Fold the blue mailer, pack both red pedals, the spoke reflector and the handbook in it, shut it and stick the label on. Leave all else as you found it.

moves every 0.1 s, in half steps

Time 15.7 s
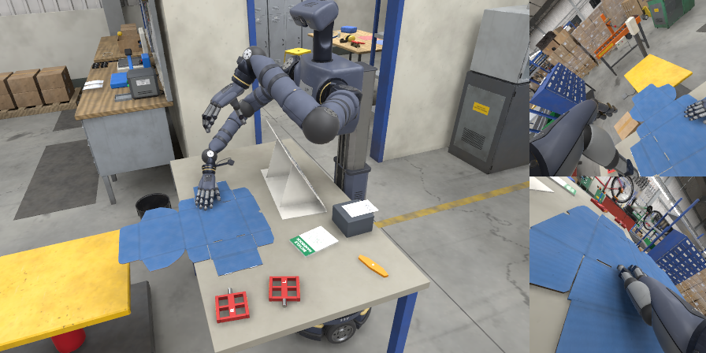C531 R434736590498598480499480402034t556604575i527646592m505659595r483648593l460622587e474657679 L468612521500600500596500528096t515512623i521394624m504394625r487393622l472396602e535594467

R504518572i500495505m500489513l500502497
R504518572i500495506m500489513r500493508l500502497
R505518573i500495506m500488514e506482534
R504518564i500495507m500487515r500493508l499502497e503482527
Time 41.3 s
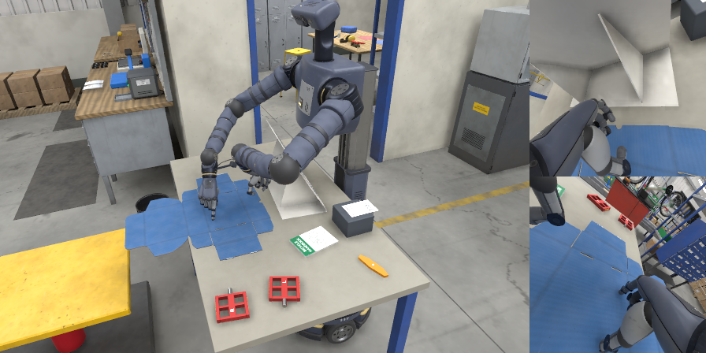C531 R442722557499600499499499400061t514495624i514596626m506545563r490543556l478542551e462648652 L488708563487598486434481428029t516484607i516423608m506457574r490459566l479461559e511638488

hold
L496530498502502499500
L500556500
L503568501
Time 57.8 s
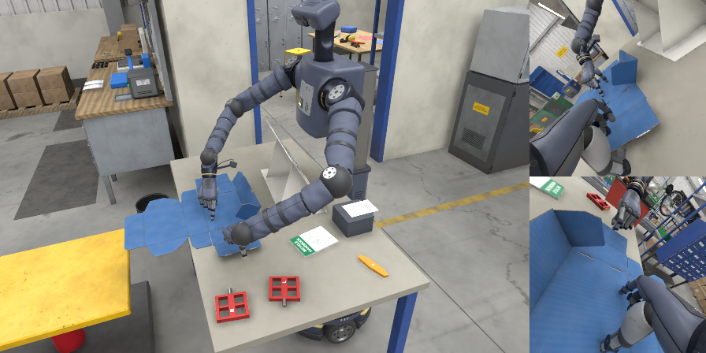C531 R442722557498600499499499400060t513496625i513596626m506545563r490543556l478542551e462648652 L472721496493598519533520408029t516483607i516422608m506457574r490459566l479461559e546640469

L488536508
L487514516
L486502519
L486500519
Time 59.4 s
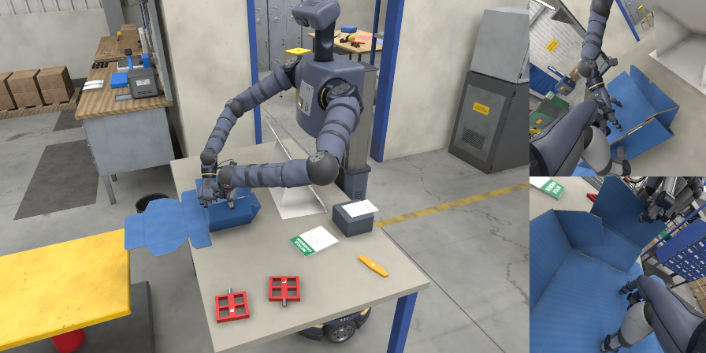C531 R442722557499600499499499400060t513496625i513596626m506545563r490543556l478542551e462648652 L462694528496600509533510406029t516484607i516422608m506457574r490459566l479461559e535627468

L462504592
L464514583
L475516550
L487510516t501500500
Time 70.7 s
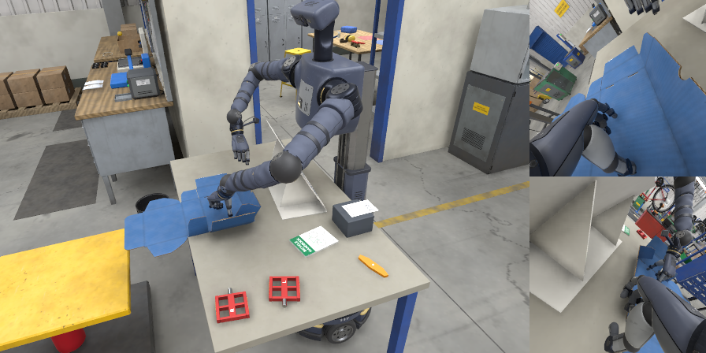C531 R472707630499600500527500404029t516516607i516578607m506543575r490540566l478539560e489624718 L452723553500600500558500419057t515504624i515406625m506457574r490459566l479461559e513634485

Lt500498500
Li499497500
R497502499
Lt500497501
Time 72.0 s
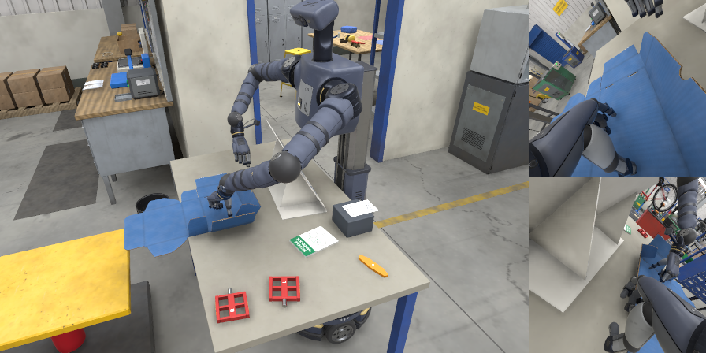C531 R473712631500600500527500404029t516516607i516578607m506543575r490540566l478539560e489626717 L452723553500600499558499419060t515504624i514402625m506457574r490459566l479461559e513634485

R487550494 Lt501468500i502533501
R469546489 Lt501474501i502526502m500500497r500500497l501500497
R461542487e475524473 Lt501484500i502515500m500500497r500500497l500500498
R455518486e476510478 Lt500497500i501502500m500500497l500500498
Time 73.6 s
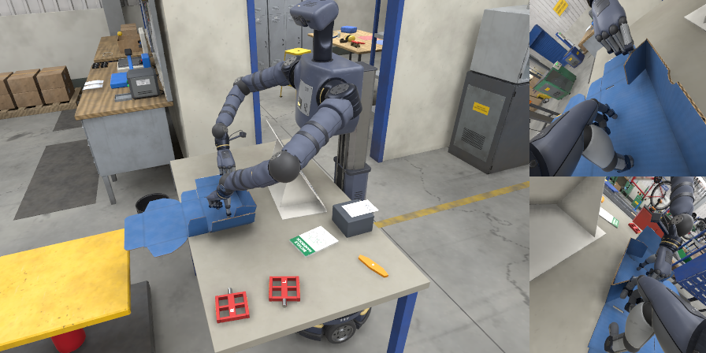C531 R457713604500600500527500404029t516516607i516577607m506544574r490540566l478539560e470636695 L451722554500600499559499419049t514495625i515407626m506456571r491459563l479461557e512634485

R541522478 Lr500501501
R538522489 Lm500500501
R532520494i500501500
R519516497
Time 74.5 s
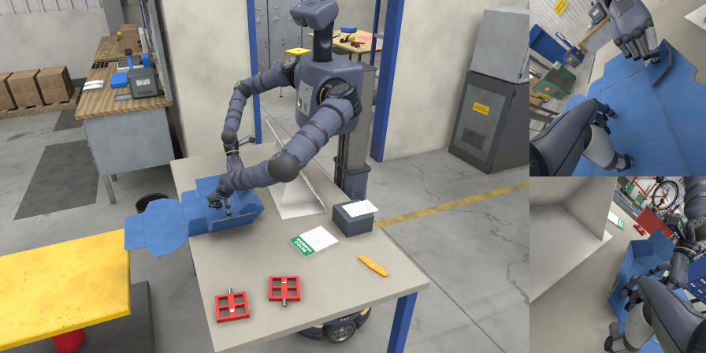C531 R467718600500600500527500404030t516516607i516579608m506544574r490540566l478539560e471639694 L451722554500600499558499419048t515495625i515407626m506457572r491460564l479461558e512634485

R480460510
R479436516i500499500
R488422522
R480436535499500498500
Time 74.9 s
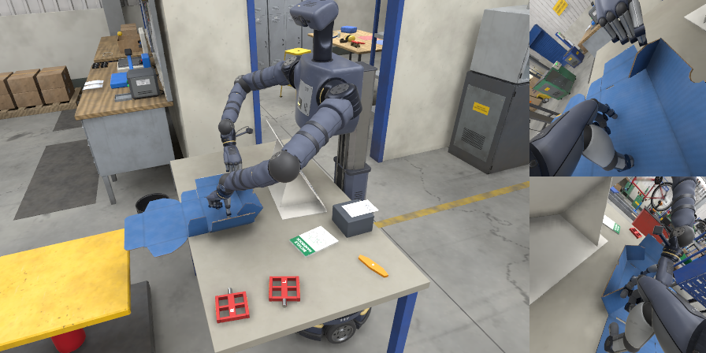C531 R465706604499600500527500404030t516516607i516578608m506544574r490540566l478539560e472632699 L451722554500600499558499419048t515495625i515407626m506457573r491460564l479461558e512634485

R463462546496500498500
R442492554495500496500e519480528
R425516561493500497500
R416530565493500497500
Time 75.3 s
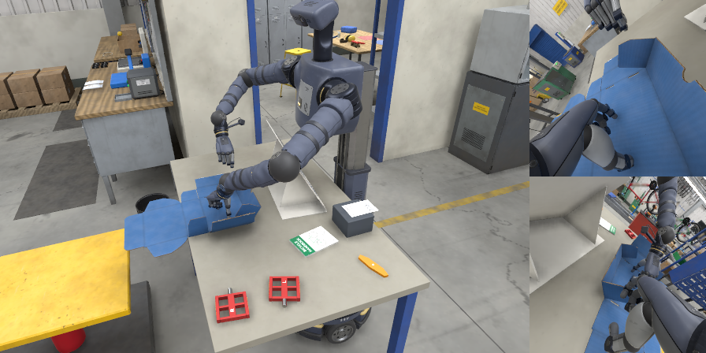C531 R454702615501600496527496404030t516516607i516578608m506544574r490540566l478539560e476628706 L451722554500600499558499419048t515495625i515407626m506457573r491460564l479461558e512634485

R416534565493500497500
R419538555493500497500
R425546546494500499500
R436566527497498499500
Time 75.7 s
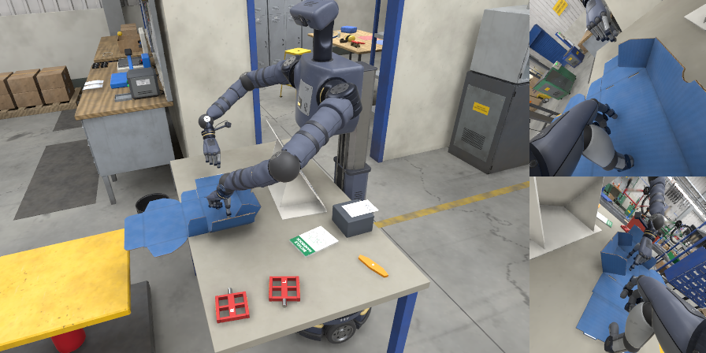C531 R437710628503599490526490404030t516516607i516578608m506544574r490540566l478539560e477633704 L451722554500600499558499419048t514495625i515407626m506457573r491460564l479461558e512634485

R448584505e478546448
R468576492500500500500e481538453
R487550492
R498530497
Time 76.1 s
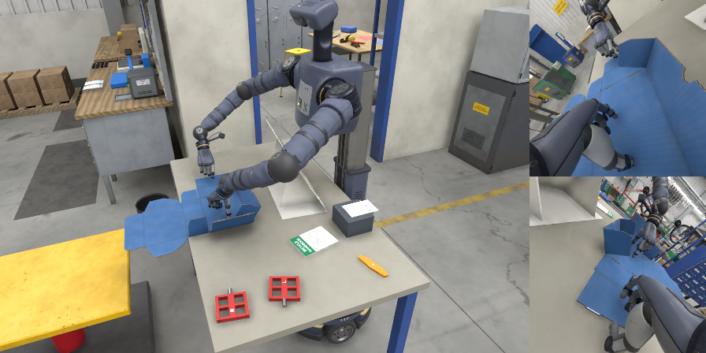C531 R430725628504599489527489404030t516516607i516578608m506544574r490540566l478539560e473641695 L451722554500600499558499419048t515495625i515407626m506457573r491460564l479461558e512634485

R501524497
R498516494
R500512488
R502510484
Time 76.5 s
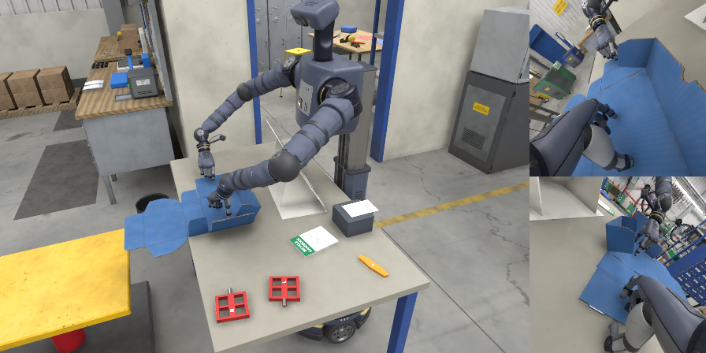C531 R430727628503599490527490404030t516516607i516578608m506544574r490540566l478539560e473642694 L452722554500600499559499419048t514495625i515407626m506457573r491460564l479461558e512634485

R503510483
R505510485
R503510486
R502506489
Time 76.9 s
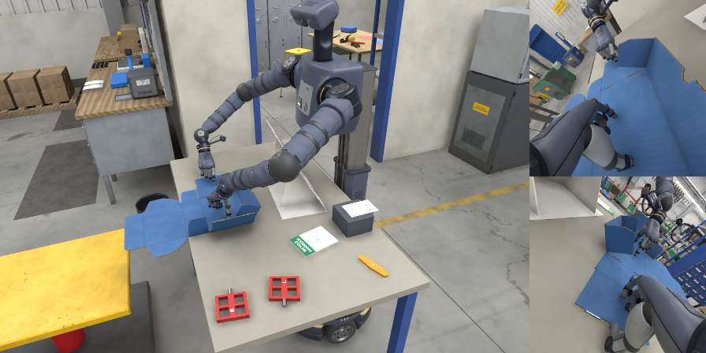C531 R431727626502599490527490404030t516516607i516578608m506544574r490540566l478539560e473642694 L452722554500600499558499419048t514495625i515407626m506457573r491460564l479461558e512634485

R503502491
R502496492
R502492492t500501500
R502484492
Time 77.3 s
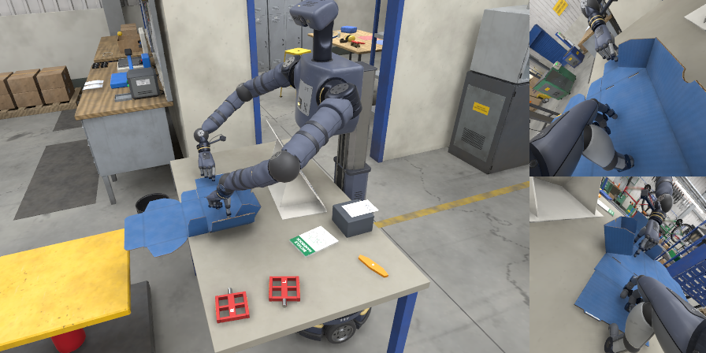C531 R431726626503599490527489404031t516515607i516578608m506544574r490540566l478539560e473642694 L451722554500600499558499419048t515495625i515407626m506457573r491460564l479461558e512634485

R501478490
R501472487
R503468483t500502499
R506466480
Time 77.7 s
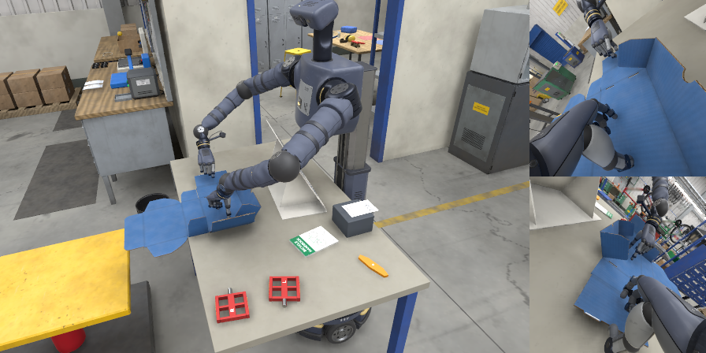C531 R431720625503599490527489404032t516514608i516578608m506544574r490540566l478539560e473639696 L451722554500600499558499419048t514495625i515407626m506457573r491460564l479461558e512634485

R506466477t500504498
R506468472e492480503
R508470468
R508476468t500504498
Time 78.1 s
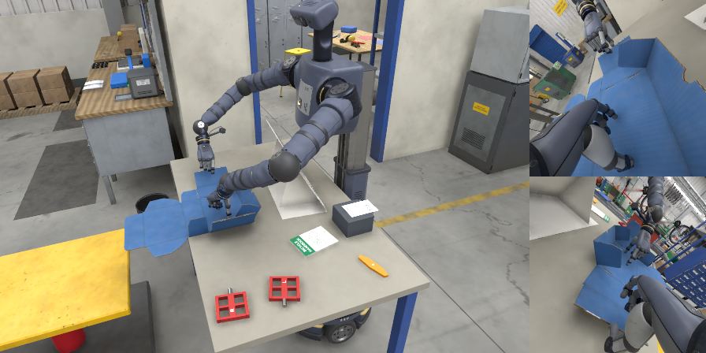C531 R432713622503599490527489404031t516515607i516578608m506544574r490540566l478539560e472635698 L451722554500600499558499419049t514496625i515408626m506457573r491460564l479461558e512634485

R509484473
R506492480
hold
hold
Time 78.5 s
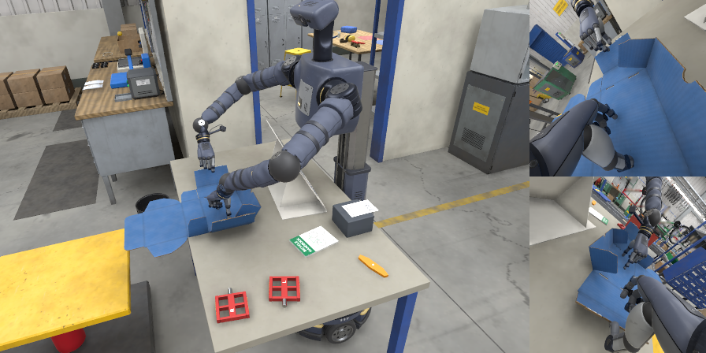C531 R433710619503599490527489404028t516518606i516578608m506544574r490540566l478539560e472634698 L452722554500600499559499419049t514496625i515408626m506457573r491460564l479461558e512634485

R494506513t500501499
R489512534499500498500
R480538546489500498500t500498501
R483562544480500494500
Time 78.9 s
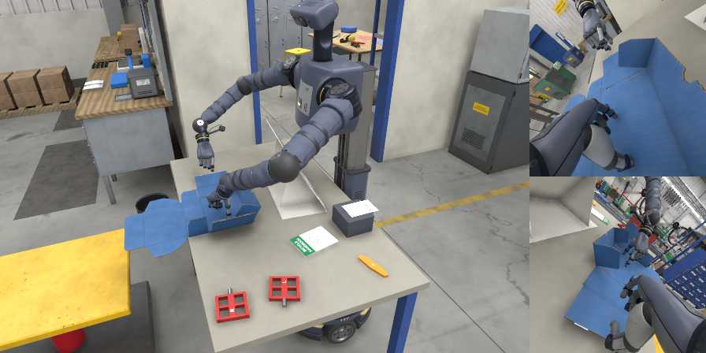C531 R431714625503599486527486405027t516519606i516578608m506544574r490540566l478539560e474636699 L452722554500600499559499419048t514495625i515407626m506457573r491460564l479461558e512634485

R490568525485500495500
R496556505t500499500
R500532486
R503512479502500499500
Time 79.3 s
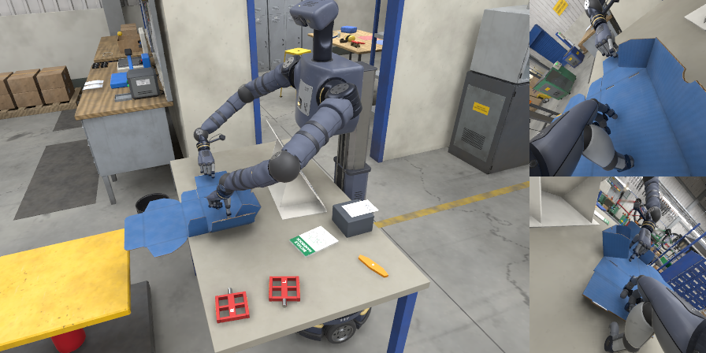C531 R431725627506598479526479406029t516517607i516578608m506544574r490540566l478539560e475644695 L451722554500600499559499419049t514495625i515407626m506457573r491460564l479461558e512634485

R503498479e492494495
R505494478
R504492476
R505488475
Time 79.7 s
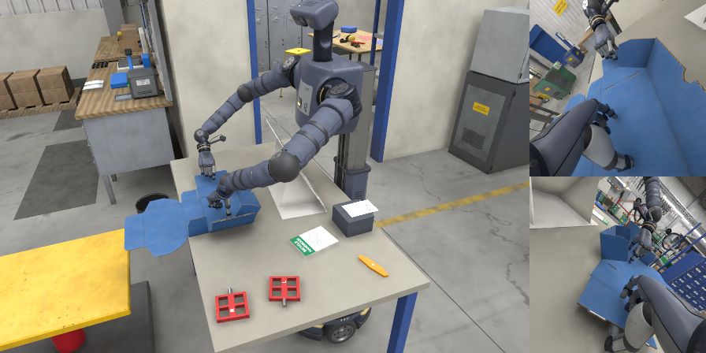C531 R432724623506598480526479406030t516516607i516578608m506544574r490540566l478539560e474643694 L451722554500600499558499419049t514496625i515407626m506457573r491460564l479461558e512634485

R504468476511500502500
R504448476520500506500
R505428468515500505500
R511418455506500501500e485454510
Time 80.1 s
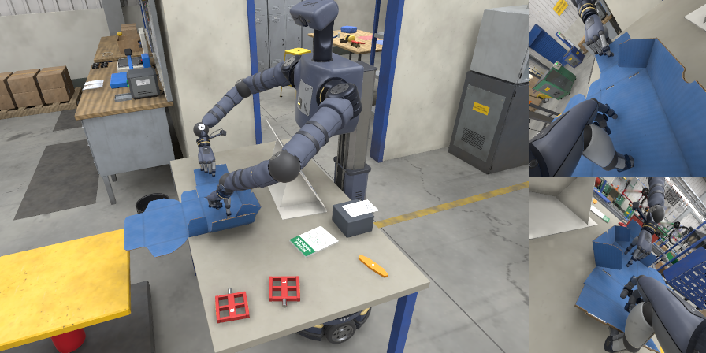C531 R434714618503599489527489404030t516516607i516578608m506544574r490540566l478539560e472636697 L451722554500600499558499419049t514496625i515407626m506457573r491460564l479461558e512634485

R515418442e481458500
R519424430
R523438418
R526452409
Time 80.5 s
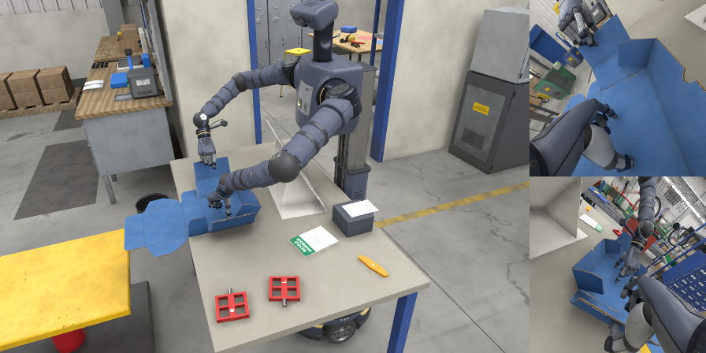C531 R438697604503599490527489404030t516516607i516578608m506544574r490540566l478539560e467629694 L451722554500600499558499419049t514496625i515407626m506457573r491460564l479461558e512634485

R528468403
R528482400t499499500e466494441
R528500400
R525512410
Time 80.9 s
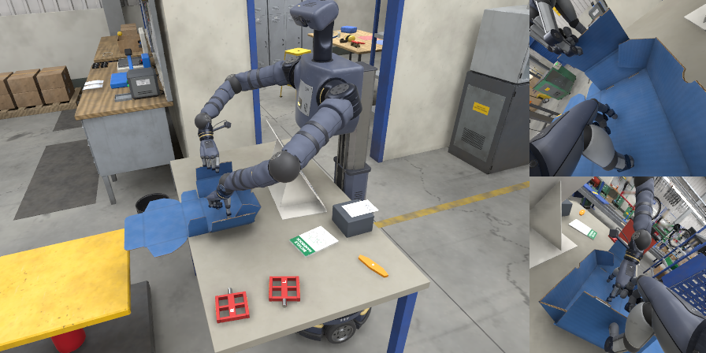C531 R445693584503599490527489404031t516515607i516578608m506544574r490540566l478539560e461629682 L451722554500600499558499419049t514496625i515407626m506457573r491460564l479461558e512634485

R514512445
R504506481
Rt500501500
Rt501501500
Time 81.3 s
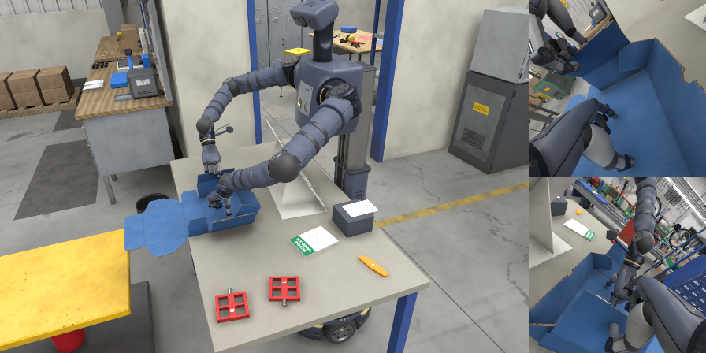C531 R447694577503599490527489404031t515515607i516578608m506544574r490540566l478539560e459630677 L451722554500600499558499419049t514496625i515407626m506457573r491460564l479461558e512634485

hold
R497498499
R493472514
R482446531
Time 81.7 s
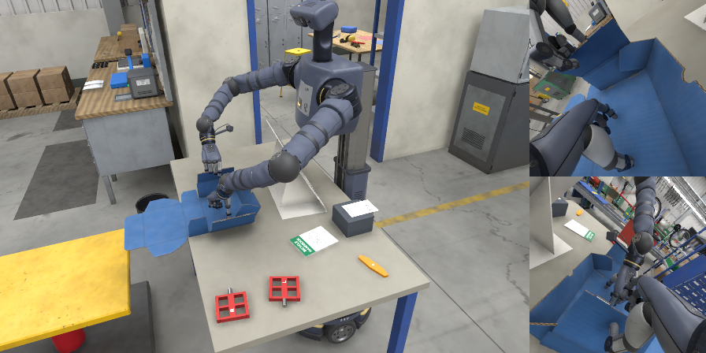C531 R447691578503599489527489404030t516516607i516578608m506544574r490540566l478539560e459629679 L451722554500600499558499419049t515496625i515407626m506457573r491460564l479461558e512634485

R459452539499504503500e506468534
R439476538499506503500
R417498537499508506500
R405512538499510506500
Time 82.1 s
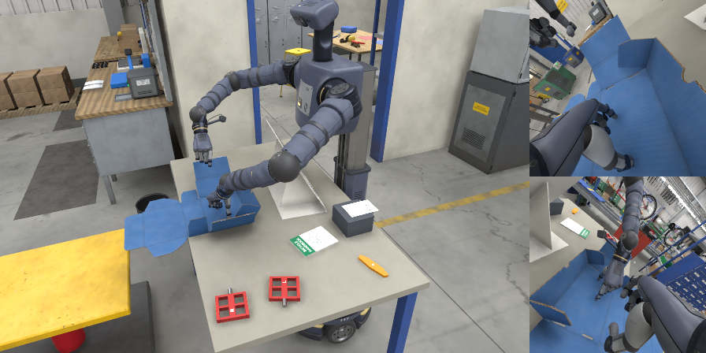C531 R435685587500599488523489403030t516516607i516578608m506544574r490540566l478539560e461625684 L452722554500600499559499419049t514495625i515407626m506457573r491460564l479461558e512634485

R401518538499510506500
R403520537497510507500
R408524534497510507500
R419532529499510506500e494512480
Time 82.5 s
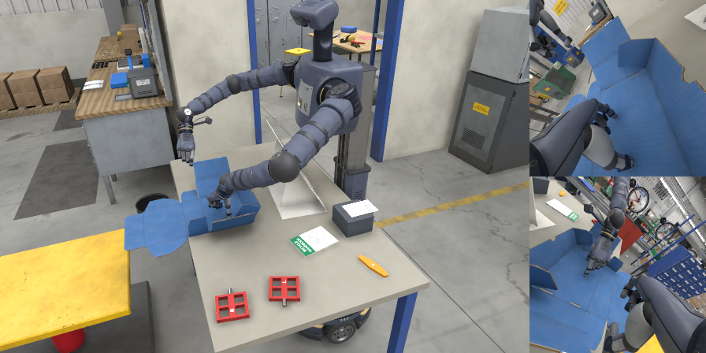C531 R414688596495599486516488402030t516516607i516578608m506544574r490540566l478539560e461629682 L452722554500600499558499419049t514495625i515407626m506457573r491460564l479461558e512634485

R440554518499506506500e495520474
R463576505501504504500
R483596497
R492604491
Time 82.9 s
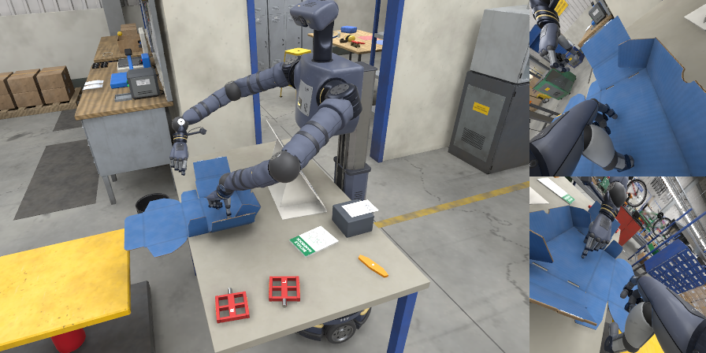C531 R406703598492599486514488402030t516516607i516578608m506544574r490540566l478539560e461636676 L451722554500600499558499419049t514496625i515407626m506457573r491460564l479461558e512634485

R495608489
R496604491
R496576493e508534454
R497544495e503516472
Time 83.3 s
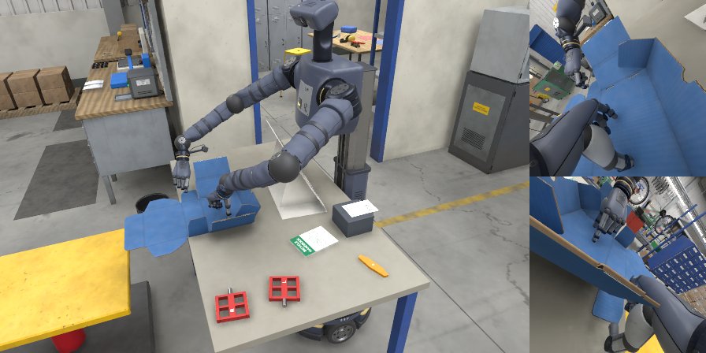C531 R405722597492599486513488402030t516516607i516578608m506544574r490540566l478539560e463647664 L451722554500600499558499419049t514496625i515407626m506457573r491460564l479461558e512634485

R498526497e503508483
R499522496
R499512491
R501510487
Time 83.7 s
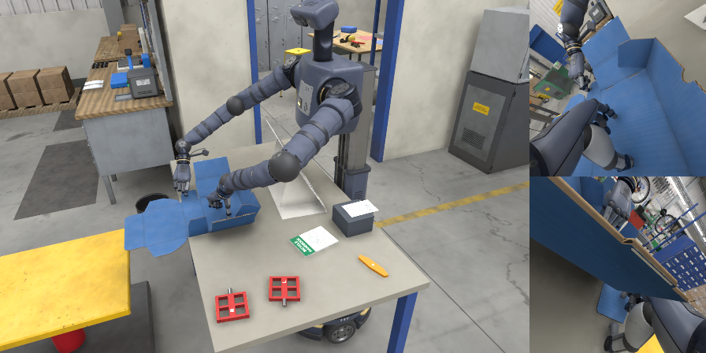C531 R405727596491599487513488402030t516516607i516578608m506544574r490540566l478539560e463648661 L452722554500600499559499419049t514495625i515407626m506457573r491460564l479461558e512634485

R502510484
R503510486t500499500
R504510488
R503510491
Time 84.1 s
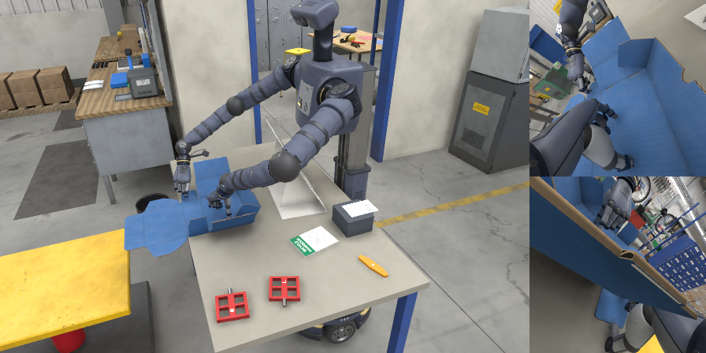C531 R406727594491599487513488402030t515516607i516578608m506544574r490540566l478539560e463648661 L452722554500600499558499419049t514495625i515407626m506457573r491460564l479461558e512634485

R503506491
R502500492
R502496492
R502490492t502501500
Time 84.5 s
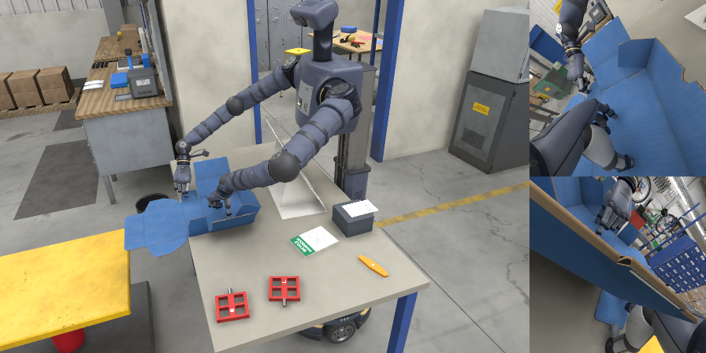C531 R406726594491599487513488402031t515515607i516578608m506544574r490540566l478539560e463648661 L451722554500600499558499419049t514496625i515408626m506457573r491460564l479461558e512634485

R501482490t502502499
R502476489
R503470486
R505468482t502503499
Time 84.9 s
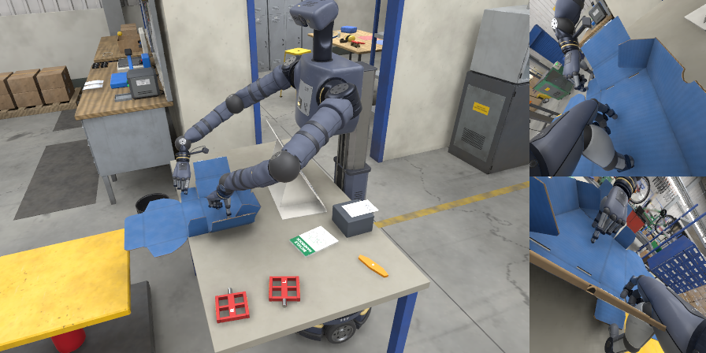C531 R406722594491599487513488402031t515515608i516578608m506544574r490540566l478539560e462646664 L451722554500600499558499419049t514496625i515408626m506457573r491460564l479461558e512634485

R506468477
R507468474t502503498
R509474473
R508480476t502503498e492486503
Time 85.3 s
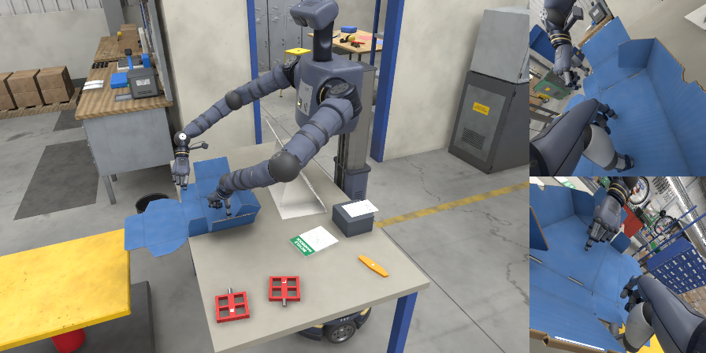C531 R407714591491599487513488402030t516516607i516578608m506544574r490540566l478539560e461642667 L451722554500600499559499419049t514496625i515408626m506457573r491460564l479461558e512634485

R507492481e496490501
hold
R503506491
hold
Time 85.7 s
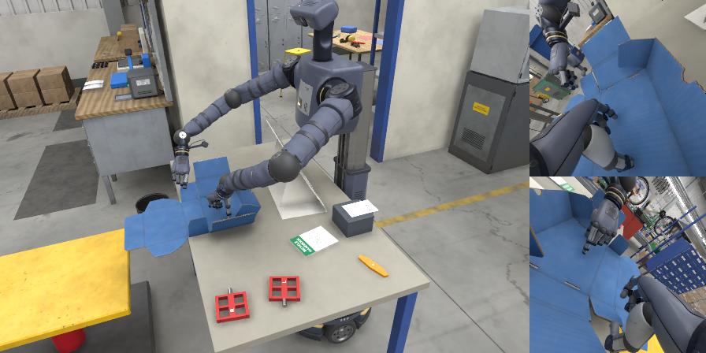C531 R407712589491599487513488402028t516518606i516578608m506544574r490540566l478539560e460641667 L452722554500600499559499419049t514496625i515408626m506457573r491460564l479461558e512634485

R501506494t501499500
R497508509
R490514525497500499500
R485536536492500498500t500499500
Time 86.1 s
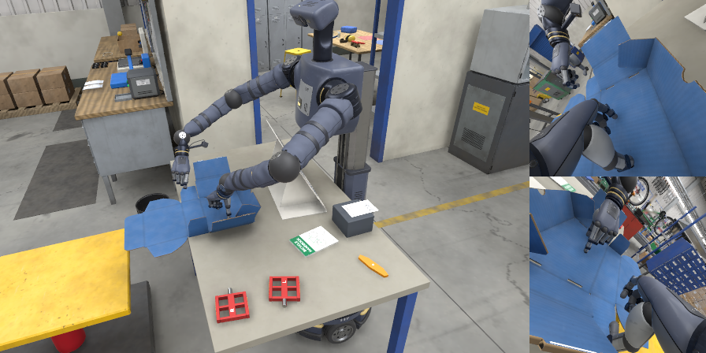C531 R407713591491599487514488402029t517517606i516578608m506544574r490540566l478539560e461642668 L451722554500600499559499419049t514496625i515407626m506457573r491460564l479461558e512634485

R487560535486500497500
R493562519
R498546501
R500524486500500500500t499499500
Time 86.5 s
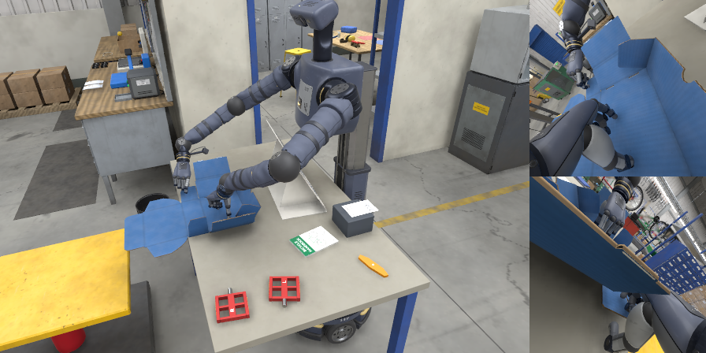C531 R405725596493598480514481403029t517517607i516578608m506544574r490540566l478539560e464649663 L451722554500600499559499419049t514496625i515407626m506457573r491460564l479461558e512634485

R503508479
R504500476
R504494476
R504474469e491482508
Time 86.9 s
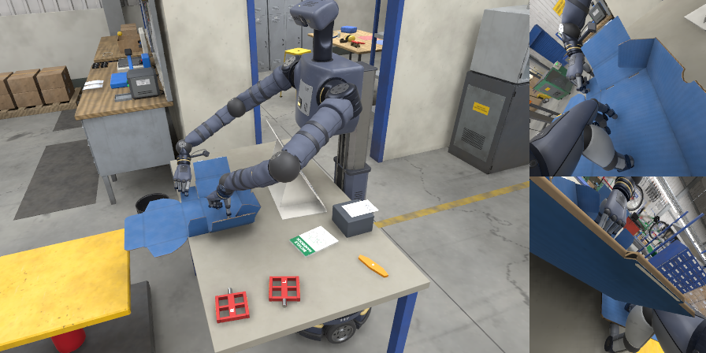C531 R407725592493598480514481403030t516516607i516578608m506544574r490540566l478539560e464650661 L451722554500600499559499419049t514496625i515407626m506457573r491460564l479461558e512634485

R503454460e484472513
R505450453508500502500
R510458450514500503500
R515468442510500501500
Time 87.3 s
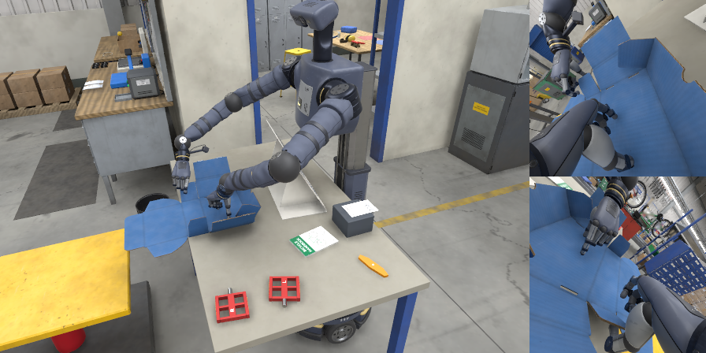C531 R408715583491598485514486402030t516516607i516578608m506544574r490540566l478539560e460643663 L451722554500600499558499419049t514496625i515407626m506457573r491460564l479461558e512634485

R517478439
R518492436
R518504436
R517520439e500504452
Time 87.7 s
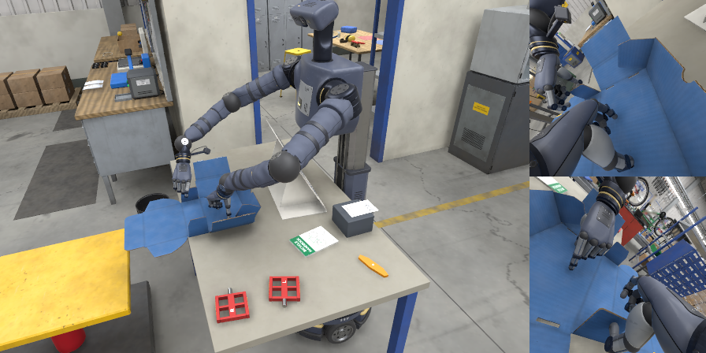C531 R413712570492599486514487402030t516516607i516578608m506544574r490540566l478539560e459642656 L451722554500600499558499419049t514496625i515407626m506457573r491460564l479461558e512634485

R515534442
R512544452
R511552462
R505544478
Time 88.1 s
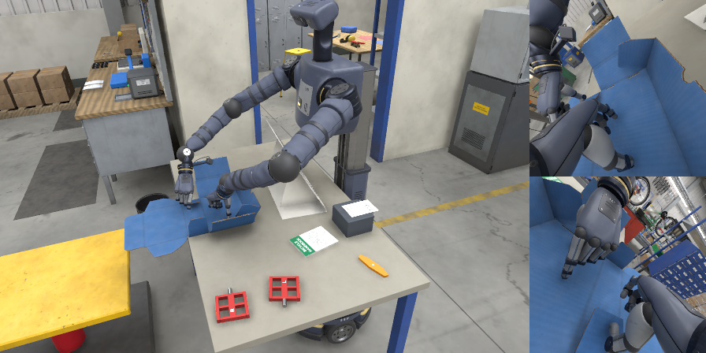C531 R416721560492599486514487402030t516516607i516578608m506544574r490540566l478539560e461646644 L451722554500600499559499419049t514496625i515407626m506457573r491460564l479461558e512634485

R500530493t501500500
R496516501
hold
hold
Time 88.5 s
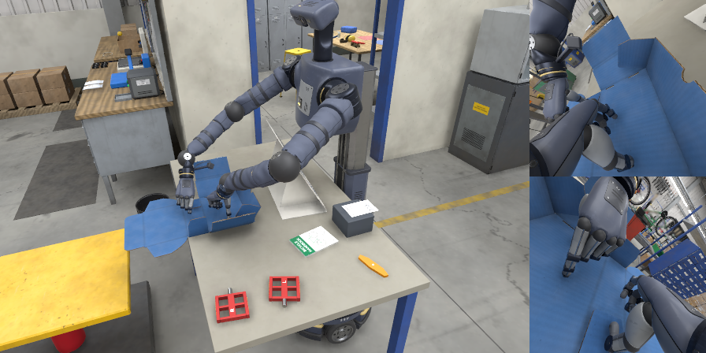C531 R416724559491599486514487402029t516517607i516578608m506544574r490540566l478539560e463648641 L452722554500600499559499419049t514496625i515407626m506457573r491460564l479461558e512634485

hold
R493492512t501505500i501495500
R489476524
R485468529t500504500i500495500
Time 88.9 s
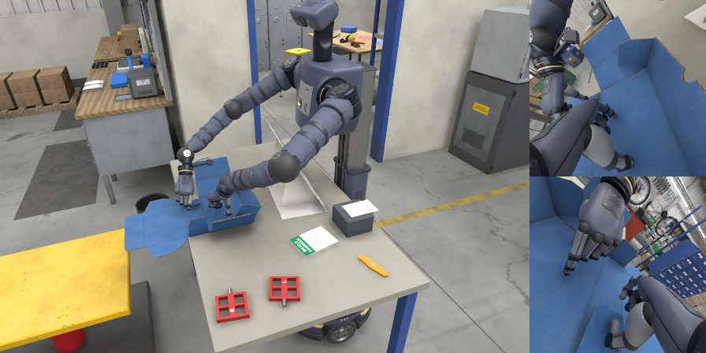C531 R415720563491599486514488402023t517521606i517574608m506544574r490540566l478539560e461646645 L451722554500600499558499419049t515496625i515407626m506457573r491460564l479461558e512634485

R488470529502500499500t500502500i500495500
R487480528504498502500i501495500
R487490528507496503500t500501500i501495500
R487494528508494502500t500502500i500495500e493482514
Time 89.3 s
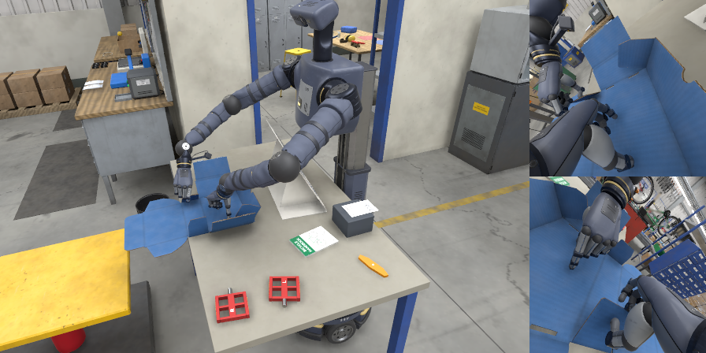C531 R413716569490599489516491402018t517523607i517568608m506544574r490540566l478539560e459643652 L452722554500600499559499419049t514496625i515407626m506457573r491460564l479461558e512634485

R485494529508496502500t500504500i500495500e491480515
R485496529507496503500i501495500e494484516
R485496529507496503500t501504500i501495500
R486496530509496503500t501503500i501495500
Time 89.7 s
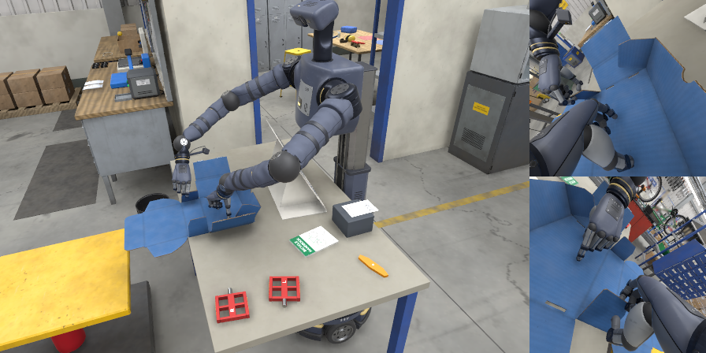C531 R410714576488599494519496402011t517527607i518563608m506544574r490540566l478539560e458639655 L452722554500600499558499419049t514496625i515407626m506457573r491460564l479461558e512634485

R486500530509496503500t501503500i500500499
R490504521t500504500i500500499
Rt500504500
R497512502t500504500
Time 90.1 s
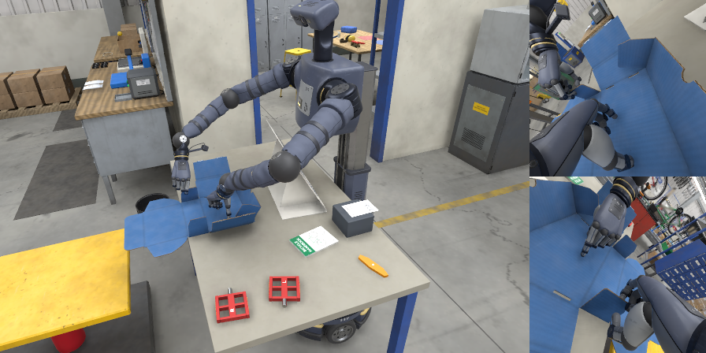C531 R409712579486599496520499402007t518532607i518565608m506544573r490540566l478539560e457637657 L452722554500600499559499419049t514495625i515407626m506457573r491460564l479461558e512634485

Rt500503500
Rt500503500
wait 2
Rt500501500
Rt500501500
Rt500499499i500497499
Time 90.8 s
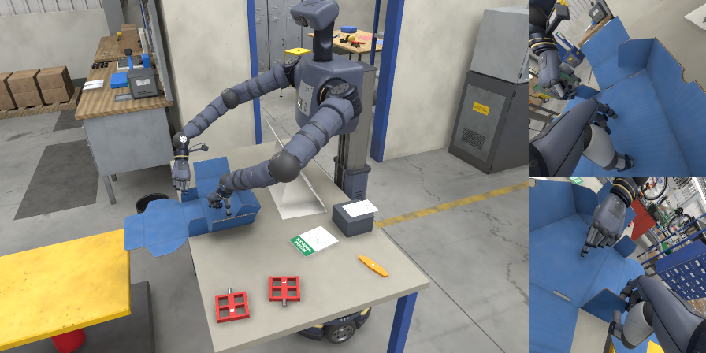C531 R409712579486599496520499402003t518536607i518565608m506544573r490540566l478539560e457637657 L452722554500600499559499419049t514495625i515407626m506457573r491460564l479461558e512634485

Rt501507495i502489495m500500499r500500498l501500498
Rt502516489i503481489m500500497r500500497l501500497
Rt503521486i505477485m500500497r500500497
Rt502514491i502484489m500500497r500500497l501500497
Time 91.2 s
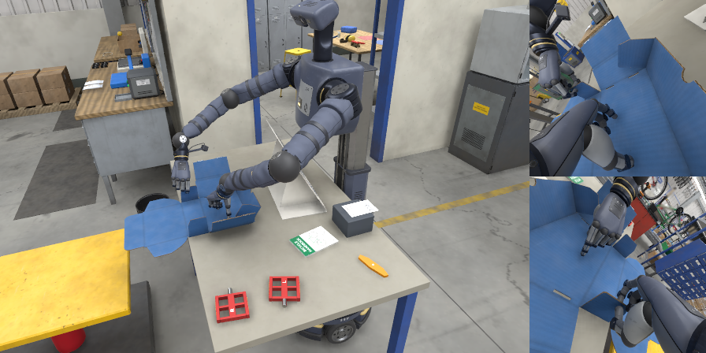C531 R409713579486599497520499402000t518542602i520557605m506544569r490540563l479539557e457637657 L452722554500600499558499419049t514495625i515407626m506457573r491460564l479461558e512634485

Rt502516490i501482489m500500497r500500497
Ri503482488m500500497r500500497l501501498
Rt504517489i504481487m500500497r500500497l500500498
Rl500500498
Rm500501498r500501497l500500498
